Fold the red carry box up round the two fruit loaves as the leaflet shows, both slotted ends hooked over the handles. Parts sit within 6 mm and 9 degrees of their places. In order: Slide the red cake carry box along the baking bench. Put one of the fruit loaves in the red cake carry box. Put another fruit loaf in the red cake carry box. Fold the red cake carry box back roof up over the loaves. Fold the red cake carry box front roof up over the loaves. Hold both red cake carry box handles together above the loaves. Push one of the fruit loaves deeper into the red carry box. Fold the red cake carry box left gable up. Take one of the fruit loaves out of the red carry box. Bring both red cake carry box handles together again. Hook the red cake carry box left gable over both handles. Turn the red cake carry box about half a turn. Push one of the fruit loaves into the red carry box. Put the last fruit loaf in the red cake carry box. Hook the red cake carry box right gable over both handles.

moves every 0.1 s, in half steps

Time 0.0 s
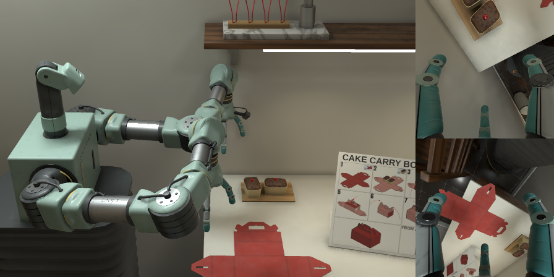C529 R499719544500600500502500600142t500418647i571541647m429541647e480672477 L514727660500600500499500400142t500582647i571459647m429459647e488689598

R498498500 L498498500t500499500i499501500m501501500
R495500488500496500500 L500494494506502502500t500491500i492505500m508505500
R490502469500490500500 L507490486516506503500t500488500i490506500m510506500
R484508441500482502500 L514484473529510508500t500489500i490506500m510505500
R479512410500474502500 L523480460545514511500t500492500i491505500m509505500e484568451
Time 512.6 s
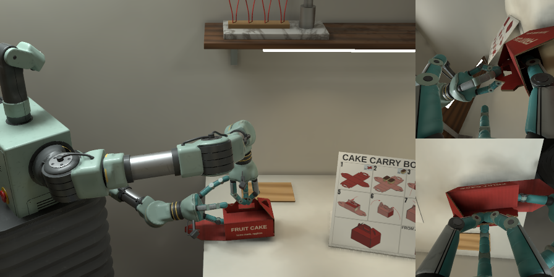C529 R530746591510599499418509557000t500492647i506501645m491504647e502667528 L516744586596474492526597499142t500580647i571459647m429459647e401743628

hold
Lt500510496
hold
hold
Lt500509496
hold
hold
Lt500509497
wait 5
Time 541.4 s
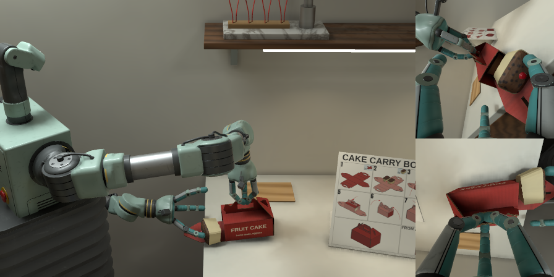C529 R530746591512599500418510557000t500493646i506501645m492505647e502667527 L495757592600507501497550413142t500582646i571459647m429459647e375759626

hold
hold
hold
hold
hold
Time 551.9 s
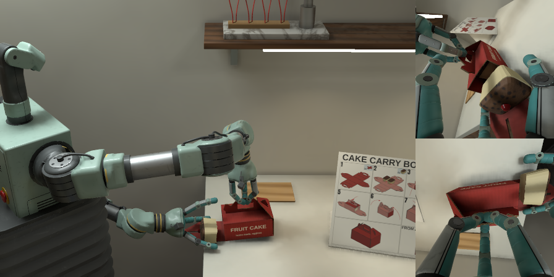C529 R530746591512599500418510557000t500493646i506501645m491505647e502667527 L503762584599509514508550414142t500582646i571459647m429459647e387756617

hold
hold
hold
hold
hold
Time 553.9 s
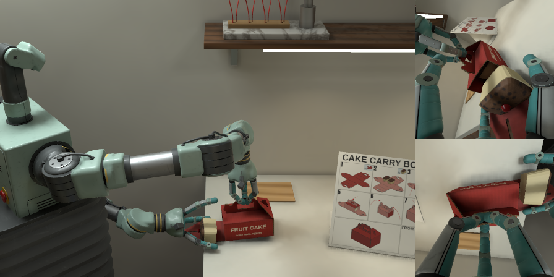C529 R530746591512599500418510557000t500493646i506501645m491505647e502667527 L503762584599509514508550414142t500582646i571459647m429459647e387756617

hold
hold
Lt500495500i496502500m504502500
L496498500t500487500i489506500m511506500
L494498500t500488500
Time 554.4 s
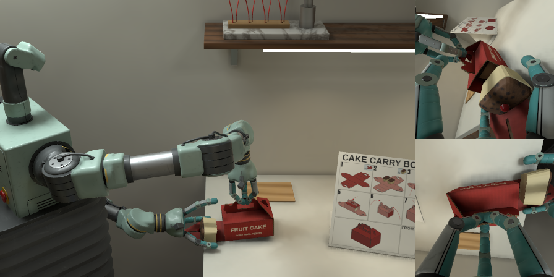C529 R530746591512599500418510557000t500493646i506501645m491505647e502667527 L503762584599509514508550414137t500576647i566462647m434462647e387756617

L492500499500502500500t500490500i491505499m508505499
L490500499t500494500i491505499m508505499
L490500497t500495500i496502500m503502500
L490500497500502500500t500495500i496502500m504502500
L490500497500504500500t500502501i494503501m505503501
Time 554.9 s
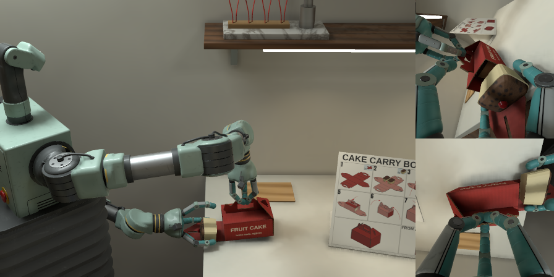C529 R530746591512599500418510557000t500493646i506501645m491505647e502667527 L501763584599509513507550414112t500564647i555468646m444468647e386757617

L490500497t500491502i479512500m520512500
L490500499t500498500i499500500m502501500
L492500499t500496499i498501500m503502500
L492500499t500501498i510494499m491495499
L494498500500502500500
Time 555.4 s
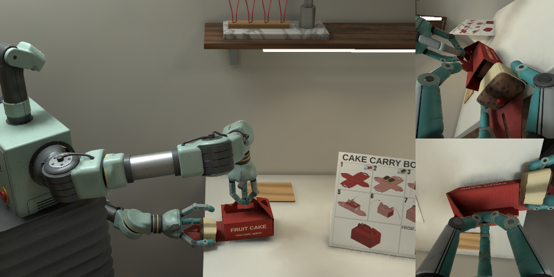C529 R530746591512599500418510557000t500493646i506501645m491505647e502667527 L500763583599509512506550413098t500560647i548472647m451472647e385757618

Lm496497499
Li502499500
hold
hold
hold
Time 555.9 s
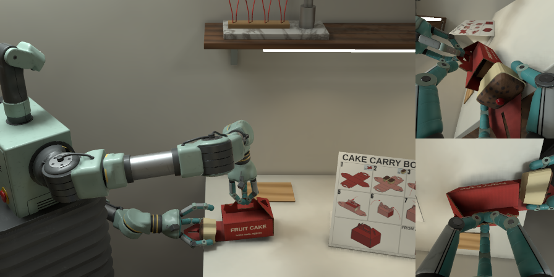C529 R530746591512599500418510557000t500493646i506501645m491505647e502667527 L500763583599509511505550413105t500561646i553469646m448469646e385757619

Lt500494500i496502500m504503500
Li495503500m505503500
Lm505503500
Li495503500m505503500
Li495503500m505503500
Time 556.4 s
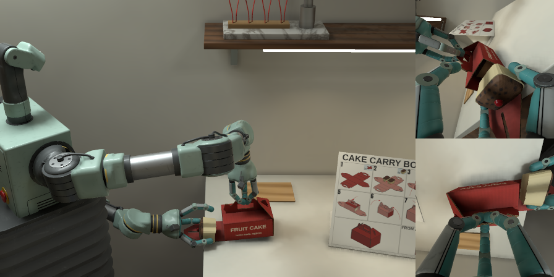C529 R530746591512599500418510557000t500493646i506501645m491505647e502667527 L500763583599509511505550413095t500556646i548472646m452472646e385757619

Lt500498500
Lt500496500
Lt500495500
hold
Lt500498500i498501500m502502500
Lt500496500i495503500m506504500
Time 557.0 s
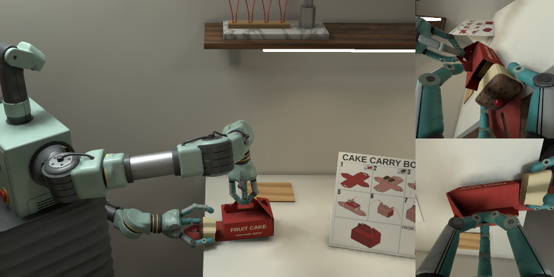C529 R530746591512599500418510557000t500493646i506501645m491505647e502667527 L500763583599509511505550413091t500555646i544474646m453472646e385757619

Li495503500
hold
Lt500495500i497502500m506504500
Lt500494500
hold
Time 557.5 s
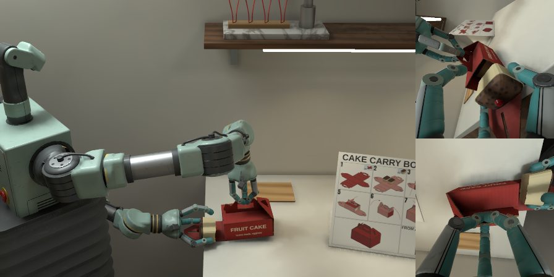C529 R530746591512599500418510557000t500493646i506501645m491505647e502667527 L500763583599509511505550413085t500554646i538478646m455473646e385757619

Li498501500m506505500
hold
L498494500i499500500m505505500
L500488502i501500500m504504500
L500482502500502498500t500496500
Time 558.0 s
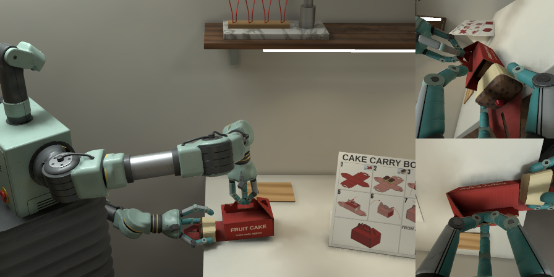C529 R530746591512599500418510557000t500493646i506501645m491505647e502667527 L500763583599509511505550413083t500554646i537479647m455473646e385757619

L502476504500504498500i502499500m503503500
L502476504
L502474504500504500500
L502476502t500495500i499500500m505504500
L502480502t500494500i498501500m506505500
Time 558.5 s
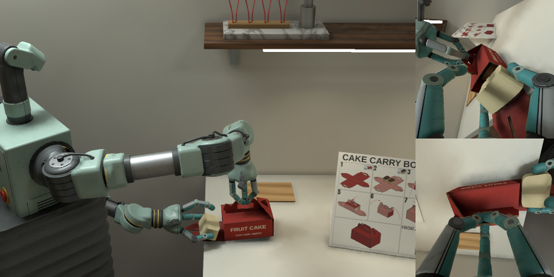C529 R530746591512599500418510557000t500493646i506501645m491505647e502667527 L501759584599509509503550413085t500554646i538478646m455472647e386756621

L500486502500502500500
hold
Lt500496500m505504500
Li501500500m504504500
Lt500497500i502499500
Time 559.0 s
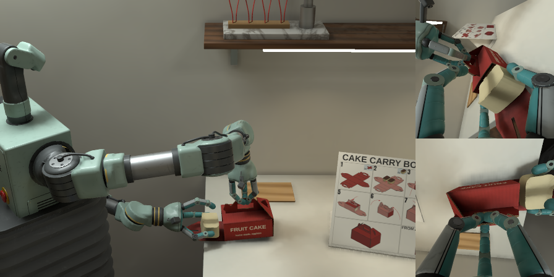C529 R530746591511599499418510557000t500493646i506501645m491505647e502667527 L501758584599509508502550413083t500553646i537479647m455472647e386755622

hold
Lm503504500
hold
Lt500496500m505504500
Lt500495500i498501500m507505500
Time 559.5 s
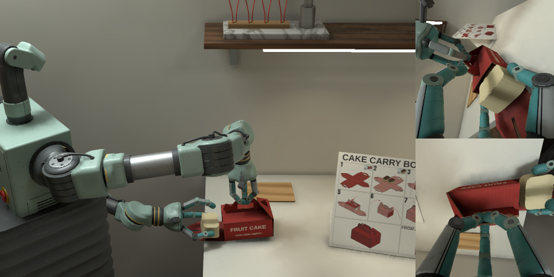C529 R530746591511599500418510557000t500493646i506501645m491505647e502667527 L501758584599509508502550413084t500553647i538478646m454473647e386755622

hold
Lt500494500
Lt500495500
Lt500496500i501500500m505504500
Lt500497500i501499500m504504500
Li502499500
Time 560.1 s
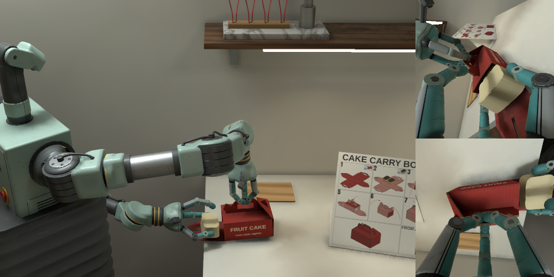C529 R530746591511599500418510557000t500493646i506501645m491505647e502667527 L501758584599509508502550413083t500553647i537478647m455473647e386755622

Lt500497500m504503500
hold
Lt500496500i499501500m505505500
Lt500495500i498501500m507505500
hold
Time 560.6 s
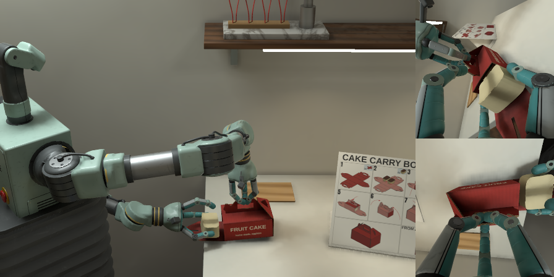C529 R530746591511599500418510557000t500493646i506501645m491505647e502667527 L501758584599509508502550413083t500553647i537479647m455473647e386755622

Lm507505499
Lm505505499
Lt500496500i501499500
Lt500497500m503504500
Li502499500
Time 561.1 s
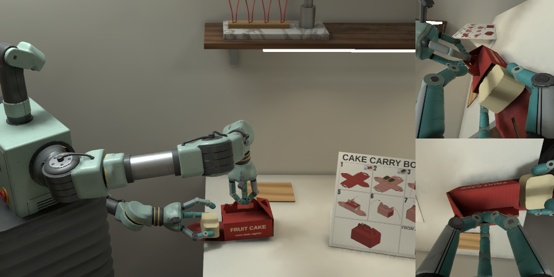C529 R530746591511599500418510557000t500493646i506501645m491505647e502667527 L501758584599509508502550413083t500553647i537478647m455473647e386755622

Lm503503500
Li501500500m504504500
Lt500495500i498501500m507505500
L494492504
L489490511500502500500
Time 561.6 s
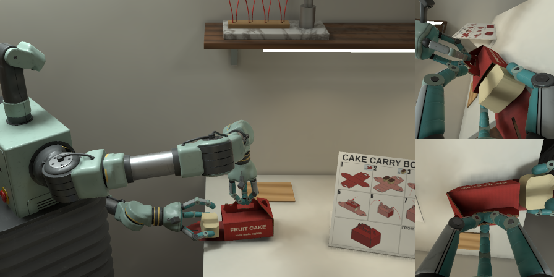C529 R530746591511599500418510557000t500493646i506501645m491505647e502667527 L501757584599509508502550413082t500553647i537479647m455473647e386755622

L488488531500504500500m506505500
L488488555t500496500i501500500m504504500
L490488573500504498500i501499500e489482571
L492492584t500497500i502499500m503504500e488478577
L495494590500504500500e488476577
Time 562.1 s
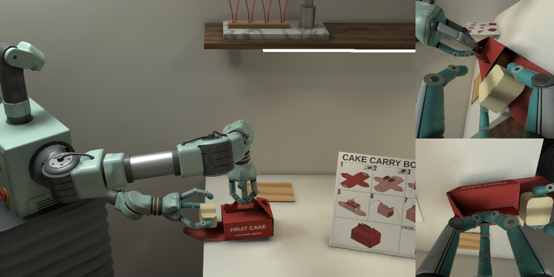C529 R530746591512599500418510557000t500493646i506501645m491505647e502666527 L500756595599509505500550413083t500553647i537478647m455472647e383753632

L495496590e485476571
L497494592t500495499i498501499m506505499e485474569
L495496590500502500500m507505499e479478561
L497496590500502498500t500494500i498501500e476484548
L497500588t500496500i500500501m505504499e477486542
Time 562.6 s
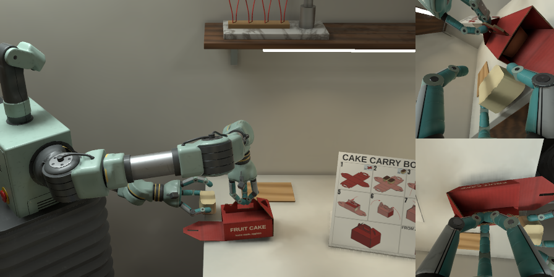C529 R530746591511599500418510557000t500493646i506501645m491505647e502667527 L500756613600509504499550413082t500553646i536479646m456473647e379749646

L500504576500502498500m504504500e483488533
L503512560500502500500i502499500e492490521
L507518541t500497500m504504500e498498502
L508520523m504504500e501506488
L509520511e504512476
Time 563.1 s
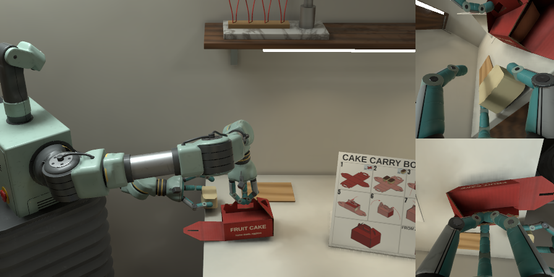C529 R530746591512599500418510557000t500493646i506501645m491505647e502666527 L501759625600509502498550413084t500553647i538478646m455472647e377748649

L510518503e506514472
L512510501t500496500i499500500m505504500
L516502499t500495500i498501500m506505500
L522494502
L526490502i499501500
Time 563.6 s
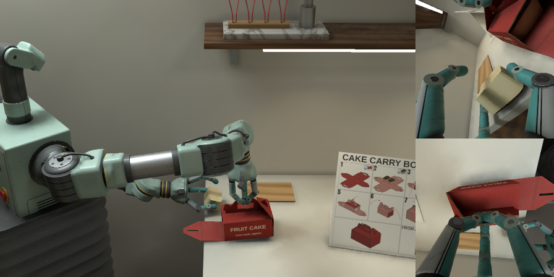C529 R530746591512599500418510557000t500493646i506501645m491505647e502666527 L505762626600509502498550413083t500553647i537478646m456472647e379750645

L528492502t500496500i501500500m504505500
L528494500t500497500m504504500
L526498500i502499500m503504500
L524502500
L524504500t500497500
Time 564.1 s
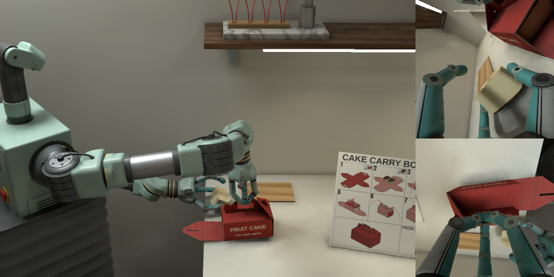C529 R530746591511599499418510557000t500493646i506501645m491505647e502666527 L511762626600509502498550413084t500553647i538478646m455472647e384749642

L524508502t500496500i499500500m505504500
L520510500m506505500
L514512499i498501500e515508467
Li499501500m504505500
Li501500500
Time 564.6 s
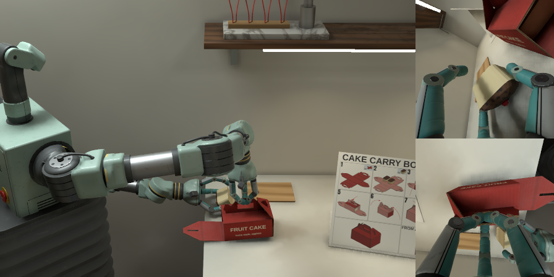C529 R530746591511599500418510557000t500493646i506501645m491505647e502667527 L516764626600509502498550413082t500552647i537479646m457471647e387749637

Lt500497500m502505500
Lt500498500
Li501499500
Lm501505500
L496500500
L498500500
L500500500
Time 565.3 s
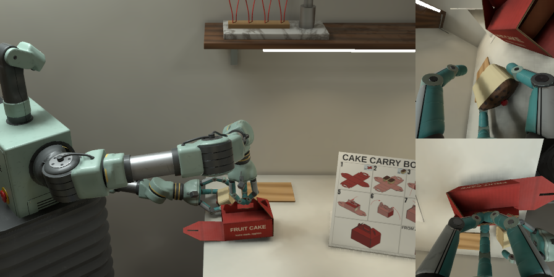C529 R530746591512599500418510557000t500493646i506501645m491505647e502667527 L516764626600509502498550413083t500552647i538478646m456471647e388750636

L504500500
L506500500
L508502501
L506504498
L504502498m502505499
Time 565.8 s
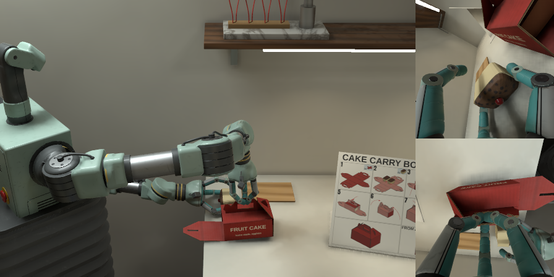C529 R530746591511599500418510557000t500493646i506501645m491505647e502667527 L518765626600509502498550413083t500552647i538478646m456471647e389750634

L502500500t500497500
Lm503505500
hold
Lt500498500
hold
Lm502504500
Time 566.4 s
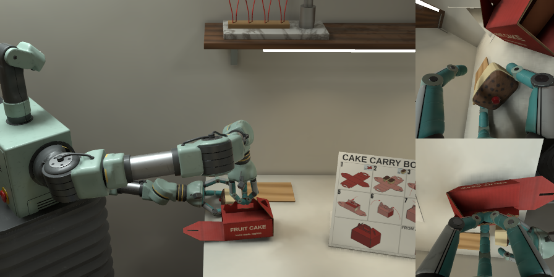C529 R530746591512599500418510557000t500493646i506501645m491505647e502667527 L518765626600509502498550413083t500552647i538478646m456472647e390750633

hold
Lt500501500i503498501m500503500
L496494500t500505500i509495501m495500500
Lt500509500i514492500m491498500
L496492500t500508500i513493500m491498500
L498490498i508495499m492498499
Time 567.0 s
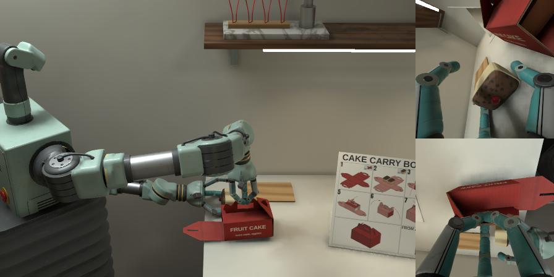C529 R530746591511599499418510557000t500493646i506501645m491505647e502667527 L518765626600509502498550413105t500561647i552470647m448470647e390750633

L498488500m497499500
hold
L496490502
hold
hold
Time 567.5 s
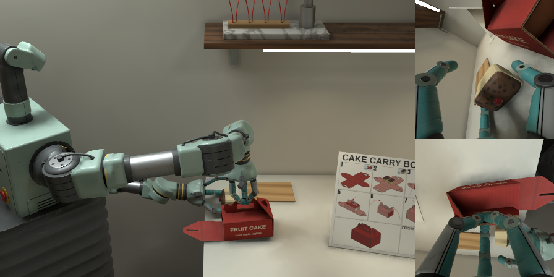C529 R530746591511599500418510557000t500493646i506501645m491505647e502667527 L518764626600509502498550413109t500562647i554469646m446469647e390749634

hold
L494494500t500496500i498502500m501501500
L490494499i496502500m504502500
L486494501500502500500
L482494501t500501500i498501500m501500500
L482494501t500498500i496503500m503502500
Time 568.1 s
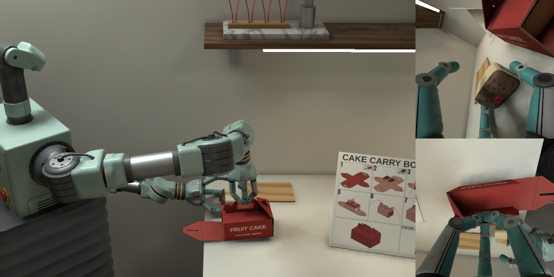C529 R530746591511599500418510557000t500493646i506501645m491505647e502667527 L517764626600509502497550413102t500559647i551470646m449470647e389749636

L484494501500502500500t500499500i500501500m501501500
Li496502500m504502500
Li501499500m500500499
hold
Lm499499500
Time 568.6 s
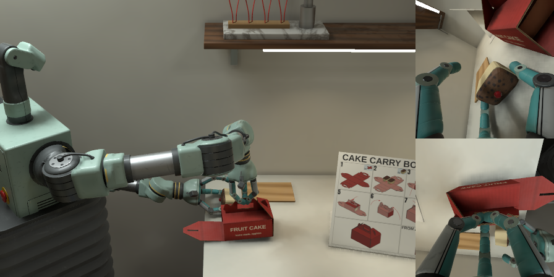C529 R530746591511599500418510557000t500493646i506501645m491505647e502667527 L515764626600509501496550413098t500558647i548472646m450471647e387749638

hold
hold
Lt500495500i495503500m505503500
Lm504503500
Lm504503500
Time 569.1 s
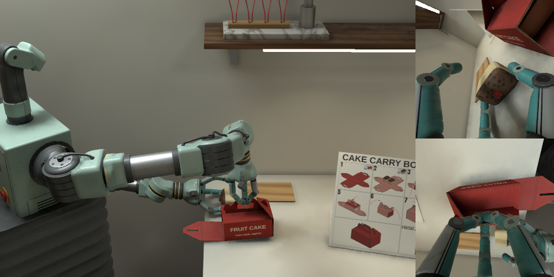C529 R530746591511599500418510557000t500493646i506501645m491505647e502667527 L515764626600509501496550413093t500555647i546473646m451472647e387749638

Lt500497500i497502500m504503500
hold
Lt500502500m504503500
Lt500499500i497502500
Lt500497500i495503500m505503500
Lm505503500
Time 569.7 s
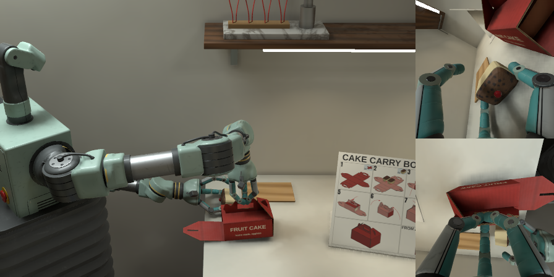C529 R530746591511599500418510557000t500493646i506501645m491505647e502667527 L515764626600509501496550413089t500556647i542476646m453472647e387749638

Lt500495500i496502500
Lm506504500
Lt500495500i498501500
Li498501500
L496494502
Lt500495500m506505500
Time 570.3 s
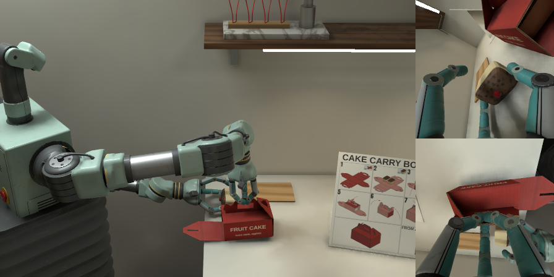C529 R530746591511599500418510557000t500493646i506501645m491505647e502667527 L515764626600509501496550413084t500554647i537478646m454472647e387749638

hold
hold
Li499501500
hold
L496494500
L496492500m505504500
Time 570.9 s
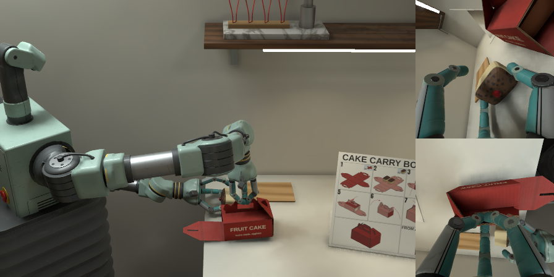C529 R530746591511599500418510557000t500493646i506501645m491505647e502667527 L515764626600509501496550413082t500553647i536479647m455473647e387749638

L494488500i501499500m504504500
L492484499t500496500
L490482501t500497500i502499500m503503500
L490482501i501500500m504504500
L490482501t500495500i499501500m505505500
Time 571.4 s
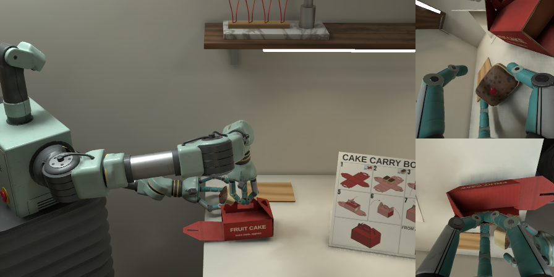C529 R530746591511599500418510557000t500493646i506501645m491505647e502667527 L514761626600509501496550413084t500553647i538479646m454472647e387748640

L488482499m506505500
L486482499
L486482501
L488484499
L490486501m505504500
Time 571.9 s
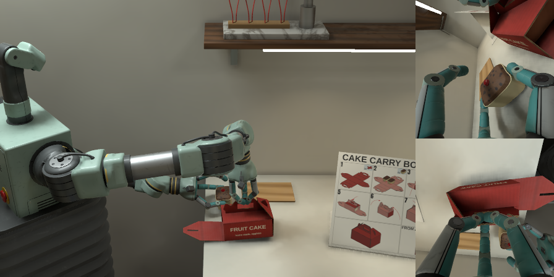C529 R530746591511599500418510557000t500493646i506501645m491505647e502667527 L512759626600509501496550413083t500553647i537479647m455473647e385747643

L492490499t500496500i501499500
L494492502500500498500m504504500
hold
hold
Lt500495499i499501499m506505499
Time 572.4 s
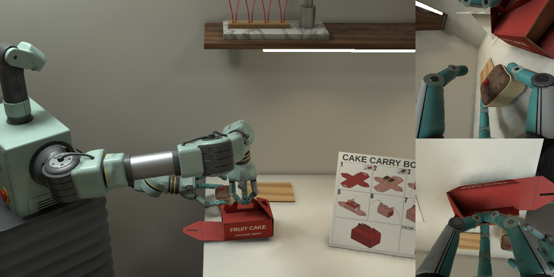C529 R530746591511599500418510557000t500493646i506501645m491505647e502667527 L512758626600509501496550413083t500553647i537479646m455472647e385748644

hold
Li499501500
Lm505504500
Lt500496500i501499501m504504500
L496498500
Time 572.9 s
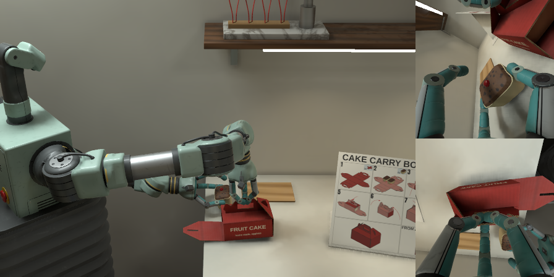C529 R530746591511599500418510557000t500493646i506501645m491505647e502667527 L512758626600509501497550413083t500553646i537479646m455472647e385748644

L496500500t500497500i501499500m504504500
L494504500i501499500m503503500
L494508500
L494512502i501499500
L494512502t500496500i500500499m505504500
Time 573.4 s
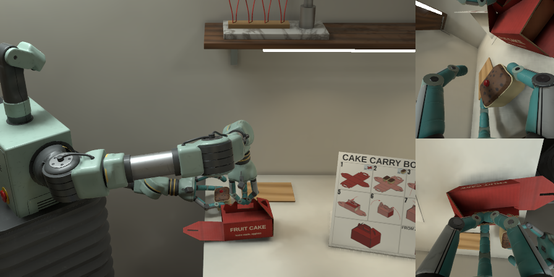C529 R530746591511599500418510557000t500493646i506501645m491505647e502667527 L512761626600509501496550413084t500554646i538478647m454472647e384749642

L496510502t500495500i499501500m506505500
L496506500t500494500i498501500m507505500
L496504500i498501500
L496502500t500495500i499500500m505505500
Lt500496500i501500500m504504500
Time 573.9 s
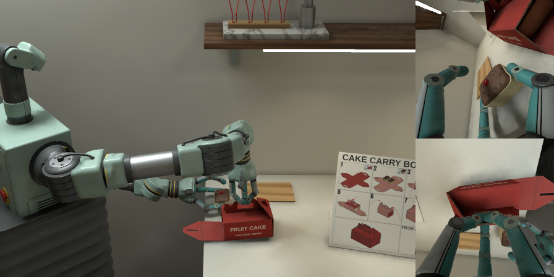C529 R530746591511599500418510557000t500493646i506501645m491505647e502667527 L512762626600509501496550413082t500553647i536479646m455472647e384750640

Lt500497500
Li502499500m503504500
Lt500497500
hold
Lt500496500m504504500
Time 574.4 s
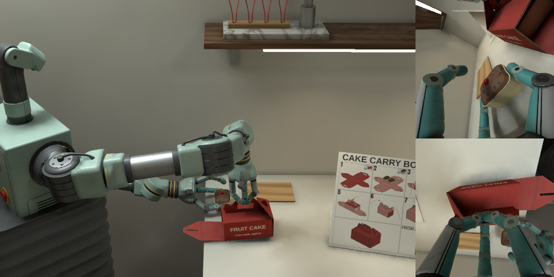C529 R530746591511599500418510557000t500493646i506501645m491505647e502667527 L511763626600509501497550413084t500553647i538478646m454472647e384750640

L498496500t500495500i498501500m506505500
Lt500500501i503498502m502503501e508492505
Lt500514502i517490503m489495502
L496496502t500523501i527484501m478489500
Lt500523499i529484498m478488498
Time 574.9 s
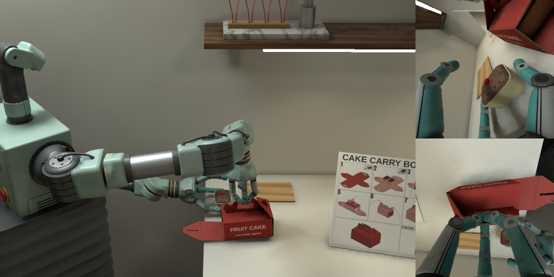C529 R530746591512599500418510557000t500493646i506501645m491505647e502666527 L512763627600509501497550413121t500571649i557467649m440465649e384749641

L496498500i519489497
Lt500509498m493496499
hold
Lt500502500
hold
hold
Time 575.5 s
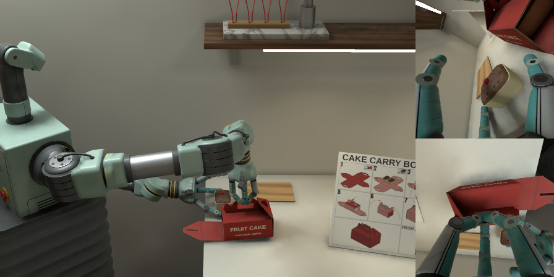C529 R530746591511599500418510557000t500493646i506501645m491505647e502666527 L512763626600509501497550413142t500583647i571459647m429459647e384749641

L496494500t500499500
L496492500
L496490500
L498490500
L498490502
hold
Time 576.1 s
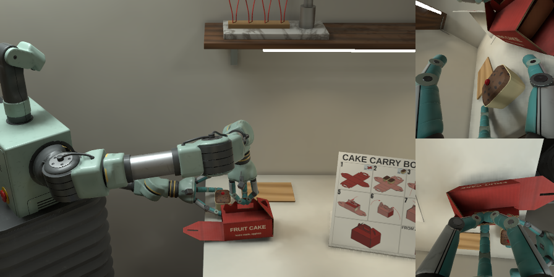C529 R530746591511599500418510557000t500493646i506501645m491505647e502666527 L512762626600509501496550413142t500582647i571459647m429459647e384749642

hold
hold
L482492499
L466490499500500502500
L444484498
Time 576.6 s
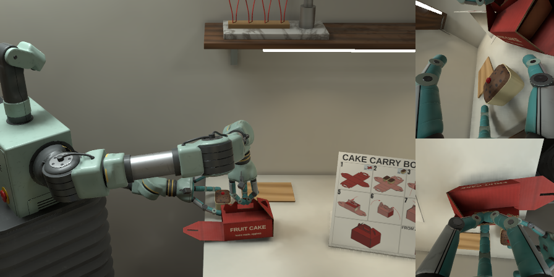C529 R530746591511599500418510557000t500493646i506501645m491505647e502666527 L510761626600509501496550413142t500582647i571459647m429459647e383749643

L426480496504500500500
L421472488516500497500
L424468476531500494500e450504528
L436464465545500491500
L449464458555500488500
